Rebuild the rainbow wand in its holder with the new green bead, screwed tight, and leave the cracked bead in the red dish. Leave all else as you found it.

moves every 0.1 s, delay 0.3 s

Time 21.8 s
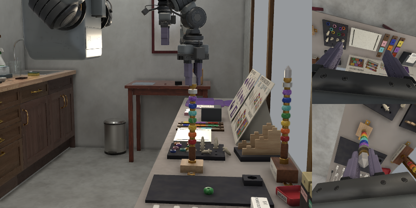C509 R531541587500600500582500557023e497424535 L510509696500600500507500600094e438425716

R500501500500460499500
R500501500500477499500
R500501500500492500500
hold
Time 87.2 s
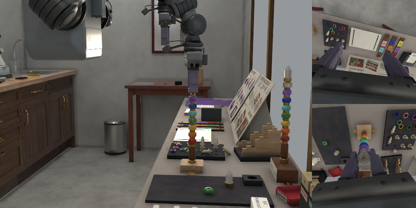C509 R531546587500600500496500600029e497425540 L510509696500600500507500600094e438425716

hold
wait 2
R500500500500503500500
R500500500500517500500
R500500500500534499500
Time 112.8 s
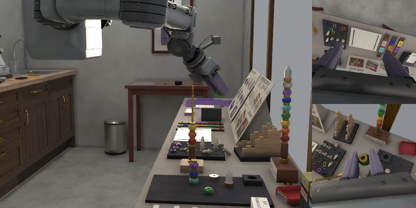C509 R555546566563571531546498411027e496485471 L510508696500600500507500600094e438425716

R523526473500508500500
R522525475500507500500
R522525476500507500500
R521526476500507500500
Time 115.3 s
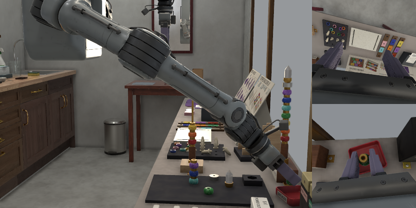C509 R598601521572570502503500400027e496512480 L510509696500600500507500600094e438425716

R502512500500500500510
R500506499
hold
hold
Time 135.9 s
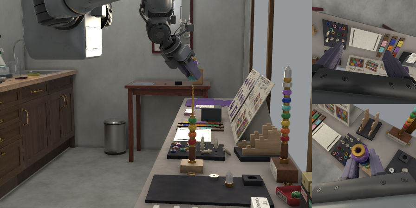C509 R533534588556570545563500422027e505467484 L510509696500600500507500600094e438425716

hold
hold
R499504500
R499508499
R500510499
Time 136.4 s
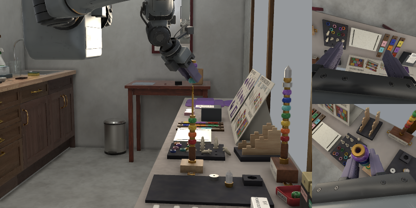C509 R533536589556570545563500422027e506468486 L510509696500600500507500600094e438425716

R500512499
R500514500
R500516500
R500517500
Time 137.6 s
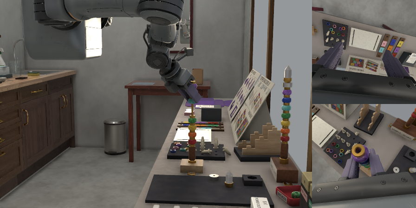C509 R533554589556570545563500422027e506483484 L510509696500600500507500600094e438425716

R500512500500500499515e498509500
R500506500e500503500
hold
hold
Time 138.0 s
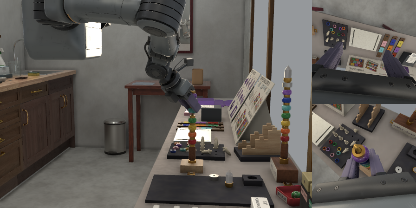C509 R533562589556570545563500422027e505489483 L510508696500600500507500600094e438425716

hold
hold
hold
hold
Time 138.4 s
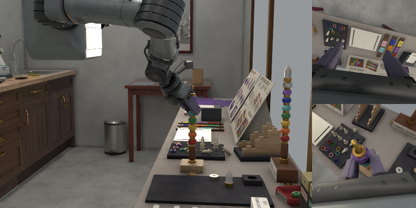C509 R533563589556569545563499422036e505489483 L510509696500600500507500600094e438425716

R495500497
R490500492
R483501486500499501500
R480503482499498502500
R485509480497494504500
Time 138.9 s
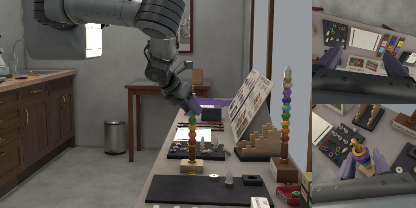C509 R533563588556569545563499422042e504489483 L510508696500600500507500600094e438425716

R494516480494489506500
R505524481491483509500
R512530482488479511500
R516532481485477511500e514486516
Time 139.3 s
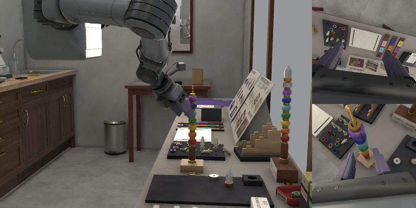C509 R525566581552572546566500425042e499489475 L509509696500600500507500600094e438425716

R518532481484477510500e520487524
R518532481483478508500
R518532481483477506500
R519532480482477505500
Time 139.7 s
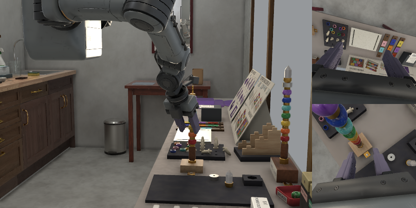C509 R530578572526586543586499449042e500484476 L510509696500600500507500600094e438425716

R520530480482478504500
R519528482483479502500
R517524483485482500500
R512517487489487499500e507510524
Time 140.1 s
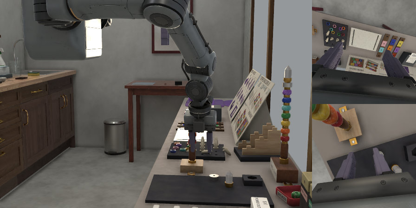C509 R538593564505597524598500482042e510483491 L510509696500600500507500600094e438425716

R507510493494492499500e502511510
R503505497497497499500
hold
R500500500500500500500
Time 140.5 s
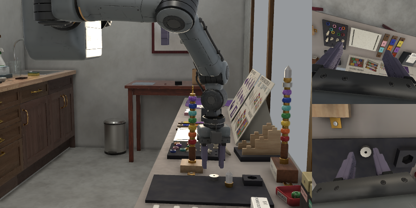C509 R546603557500600503600500509042e515485507 L510508696500600501507499600094e438425716

hold
hold
R500503500
R500508500
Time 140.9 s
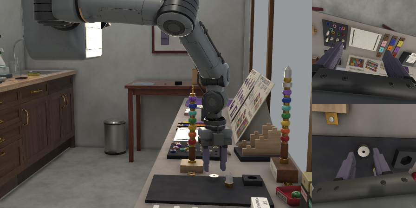C509 R546604556500600500599500513042e515487508 L510509696500600500507500600094e438425716

R500513500
R500515500
R500513500
R500509500
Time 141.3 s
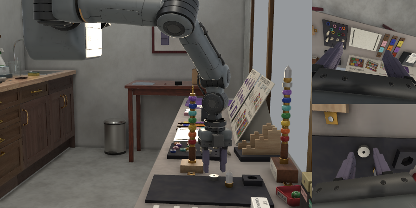C509 R546606556500600500599500512042e515488508 L510509696500600500507500600094e438425716

R500504500
hold
hold
R500500500500500500460
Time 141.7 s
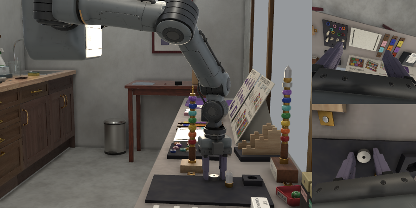C509 R546611556500600500599500513042e515492510 L510509696500600500507500600094e438425716

R500500500500500500460
R500500500500500500460
hold
R500500500500500500468
hold
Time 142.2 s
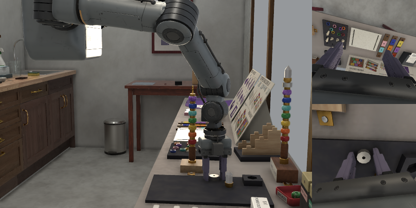C509 R546612556500600500599500513039e515492510 L510509696500600500507500600094e438425716

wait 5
R500495500
R500488500
R503477502500498500500
R505467504500494500500
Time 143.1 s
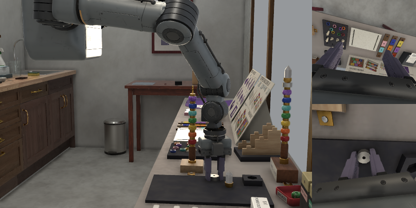C509 R546612556500600500599500513029e515492510 L510509696500600500507500600094e438425716

R509459507500488500500
R512455511500483500500
R514453514499479501500
R516454515499477501500
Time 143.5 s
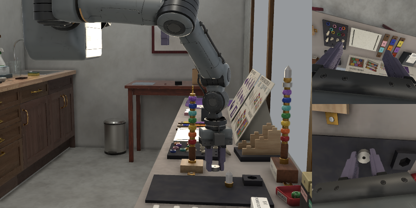C509 R547602557501600500599499517029e516485508 L510509696500600500507500600094e438425716

R517455514500477500500
R515454514500478500500
R511454516500477500500
R507454518500474500500
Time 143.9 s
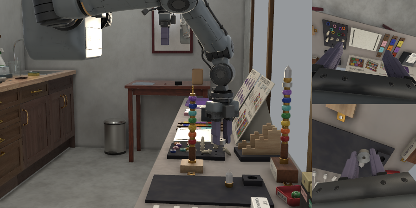C509 R553582562500600500589500546029e516470513 L510509696500600500507500600094e438425716

R497455520500473500500
R486458522500472500500
R475465522500473500500
R467470521500475501500
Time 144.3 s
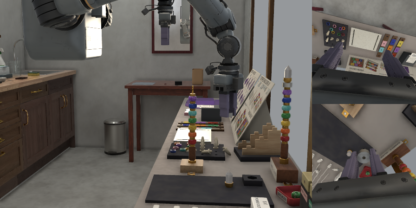C509 R558561569501600500566500575029e514456519 L510509696500600500507500600094e438425716

R463475521500476501500
R463479520500478500500e488476507
R467485517500482500500e486475510
R474491512500486501500e486478512
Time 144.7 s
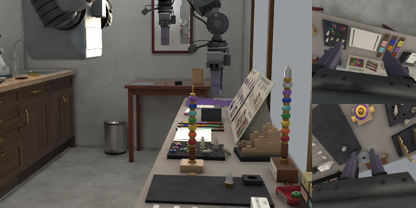C509 R548545579501600500529500596029e509443522 L510509696500600500507500600094e438425716

R484498508500491501500e492487510
R492503504500496500500e497495506
R497503502500498500500
hold
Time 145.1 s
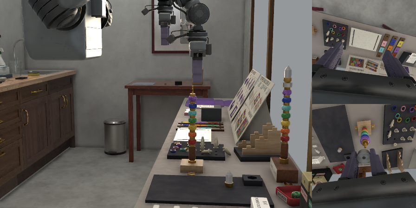C509 R534538586500600500501500600029e503432526 L510509696500600500507500600094e438425716

hold
hold
R500504500
R500509500
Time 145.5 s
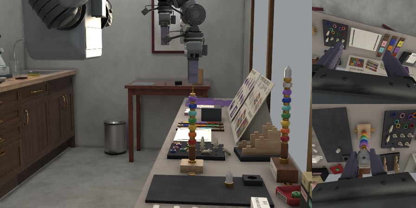C509 R531539587500600500496500600029e502431528 L510509696500600500507500600094e438425716

R500512500
R500513499
R500512499
R500511500
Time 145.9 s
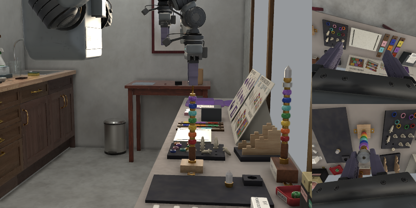C509 R531541587500600500496500600029e503432528 L510509696500600500507500600094e438425716

hold
R500502500
hold
hold
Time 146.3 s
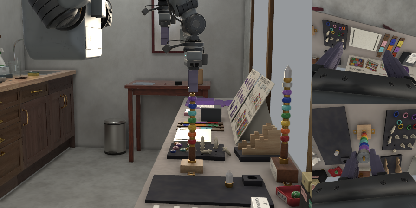C509 R531546587500600500497500600029e505435529 L510509696500600500507500600094e438425716

R500501500500518500500
R500501500500536500500
R500501500500546500500
R500501500500552500500
R500501500500554500500
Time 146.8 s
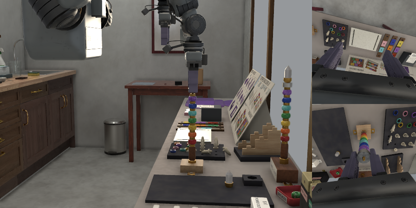C509 R532546587500600500508500600029e506436528 L510509696500600500507500600094e438425716

R500501500500555500500
R500501500500555500500
R500501500500555500500
R500501500500555500500e504510496
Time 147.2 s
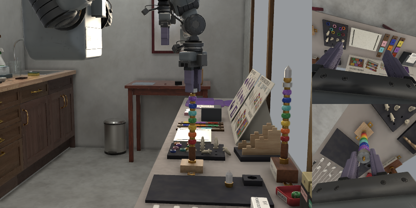C509 R531546587500600500574500567029e509442525 L510509696500600500507500600094e438425716

R500501500500554500500
R500501500500554500500
R500501500500554500500
R500501500500554500500e501503499
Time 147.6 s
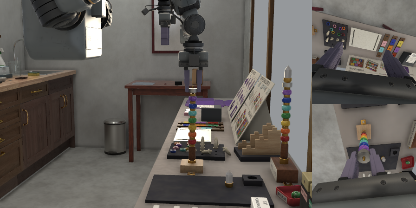C509 R531546587500600500599500489029e512447522 L510509696500600500507500600094e438425716

R500501500500555499500
R500501500500555499500e500500500
R500501500500554500500e500499501
R501501500500554500500e501502499
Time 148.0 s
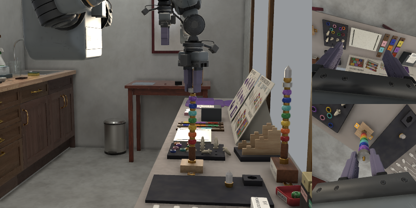C509 R531546587500600500559500419029e513451520 L510509696500600500507500600094e438425716

R501501500500555499500e500500500
R500501500500555499500e499498500
R500501500500554499500e499498500
R501501500500554500500e501502499
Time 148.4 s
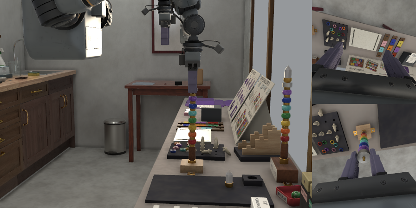C509 R531547587500600500480500402029e513452520 L510508696500600500507500600094e438425716

R501501499500554500500e500499500
R500501499500554499500e500501499
R500501500500555499500e500501500
R500501500500555500500e500500501
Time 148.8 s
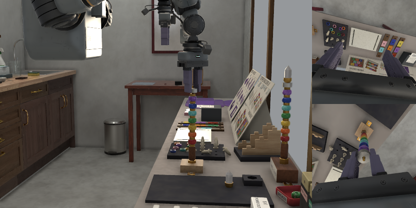C509 R531547587500600500414500450029e513452521 L510508696500600500507500600094e438425716

R501501500500554500500e501502500
R500501499500554499500e500500500
R500501499500554499500
R500501499500549500500e502508498
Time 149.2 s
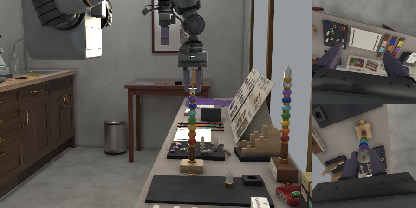C509 R531547587500600500405500531029e513452521 L510509696500600500507500600094e438425716

R501501500500540500510
R500501500500523500500
hold
hold
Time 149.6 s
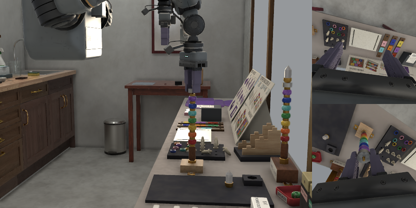C509 R531547587500600500456500590029e514454520 L510509696500600500507500600094e438425716

hold
R500500500500500500500
hold
hold
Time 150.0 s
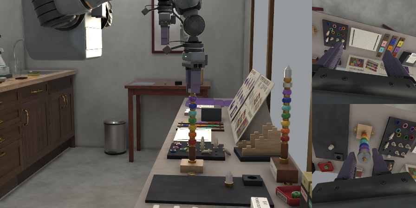C509 R531547587500600500475500597039e514455519 L510509696500600500507500600094e438425716

R500500500500488499500
R500500500500473499500
R500500500499461500500e497489505
R500500500499452500500
R500500500500449500500e496487505
R500500500500448500500
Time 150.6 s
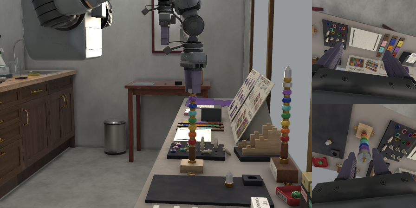C509 R531547587501600500456500590039e514454519 L510509696500600500507500600094e438425716

R500500500500447500500
R500500500500447500500e494486507
R500499500499448500500
R500499500499448500500
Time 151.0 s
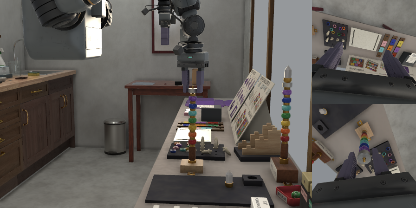C509 R531547587501600500406501535039e512448522 L510508696500600500507500600094e438425716

R500500500500447500500e494487507
R500500500500447500500
R500500500500448500500
R500500500500448500500e493486509
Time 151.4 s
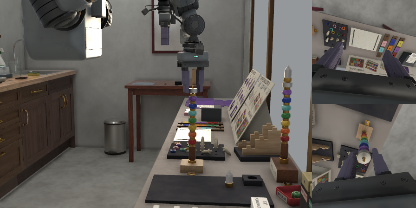C509 R531547587501600499410500456039e509443525 L510509696500600500507500600094e438425716

R500500500500448500500
R500499500500448500500
R500500500499447500500e491487512
R500500501499447500500
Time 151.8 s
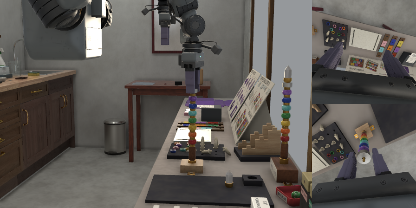C509 R531547587501600500470500404039e506437528 L510508696500600500507500600094e438425716

R500500501500448500500
R500499499500448500500
R500499499500448500500e496495504
R500500500500448501500e501502498
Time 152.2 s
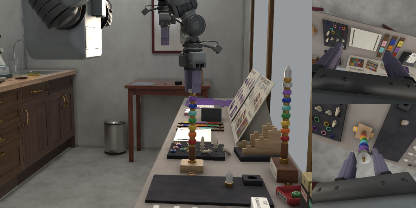C509 R531547587501600499549499413039e503431533 L510509696500600500507500600094e438425716

R500500500500448500500
R500500500500448500500e499499501
R500500500499448500500e500500501
R500500500500449500500e501501500
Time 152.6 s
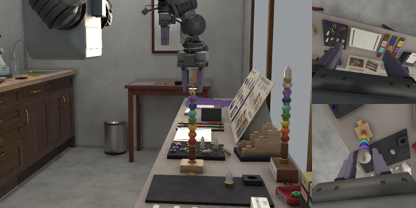C509 R531547587500600500594499465039e501429535 L510509696500600500507500600094e438425716

R500500500500458500500
R500500500500470500461e502503497
hold
R500500500500503500500
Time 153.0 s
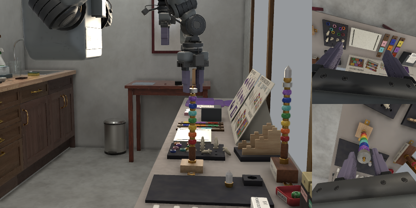C509 R531547587501600500585500552039e500428535 L510508696500600500507500600094e438425716

R500500500500521500500
R500500500500536500500
R500500500500546500500
R500500500500552500500
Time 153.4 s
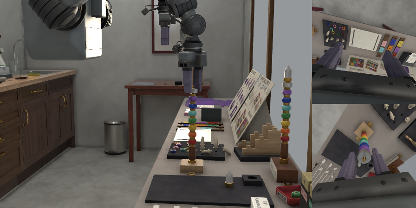C509 R531547587501600500571500570039e501429534 L510509696500600500507500600094e438425716

R500500500500554500500
R501500500500554500500
R501500500500554500500
R500500500501554500500e507512491
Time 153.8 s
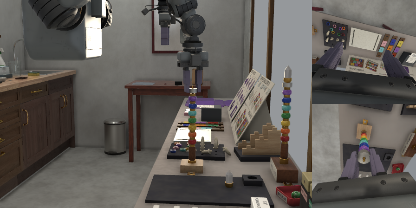C509 R531547587501600500599500511028e505434530 L510509696500600500507500600094e438425716

R500500500500554499500
R500500500500554500500
R500500500501555500500
R500500500500554499500e505513494
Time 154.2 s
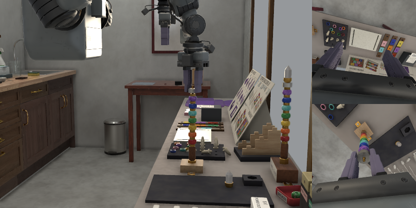C509 R531547587500600500575500434028e508440526 L510508696500600500507500600094e438425716

R500500501500554499500
R501500500500555500500
R501501500500554500500e504512495
R500501500500554499500
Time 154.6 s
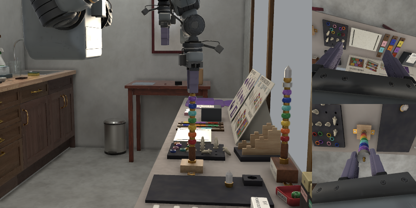C509 R531547587500600500501500400028e511447523 L510509696500600500507500600094e438425716

R500500500500554499500e500500499
R501501500500554499500
R501501500500554499500e499497501
R500501500500555499500e499497501
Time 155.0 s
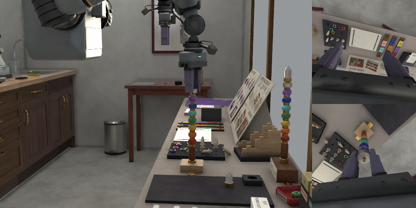C509 R531547587500600500426500432028e513453520 L510509696500600500507500600094e438425716

R500501500500555499500e500499501
R500501500500554499500e500500500
R501501500500554499500
R500501500500554499500e501504499
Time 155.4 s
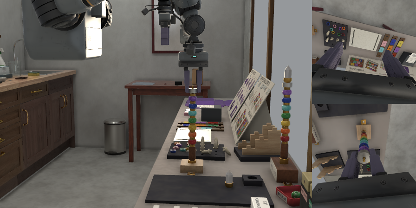C509 R531547587500600500400500498028e513452521 L510509696500600500507500600094e438425716

R501501499500549500500e500499501
R500501499500541500510
R500501500500524499500
hold
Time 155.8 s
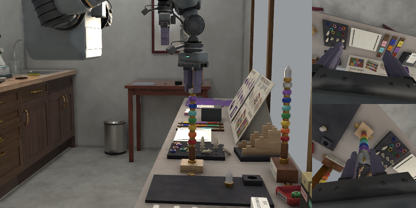C509 R531547587500600500440500580028e513453520 L510509696500600500507500600094e438425716

R500500500499501500500
hold
hold
R500500500
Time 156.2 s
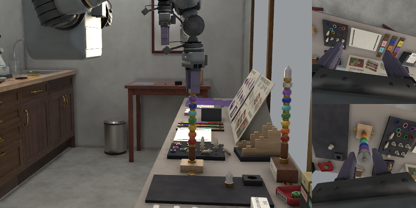C509 R531547587501600500475500597038e514454520 L510509696500600500507500600094e438425716

hold
hold
R500500500501487500500e498494500
R500500500501473500500
R500500500500461500500
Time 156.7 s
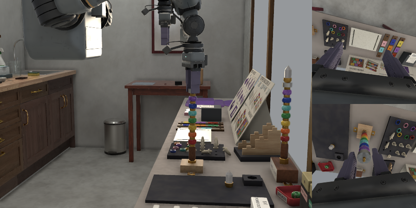C509 R531547587500600499475501597038e514454520 L510509696500600500507500600094e438425716

R500500500499452500500
R500500500500449500500e495486506
R500500500500448500500
R500500500500447500500
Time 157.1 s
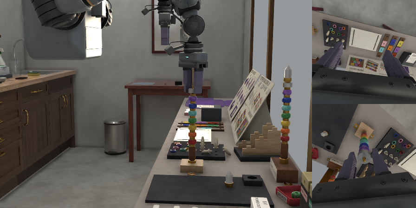C509 R531547587500600500434500575038e513451520 L510509696500600500507500600094e438425716

R500500500500448500500e494486507
R500500500500448500500
R500499500500448500500
R500500500500448500500
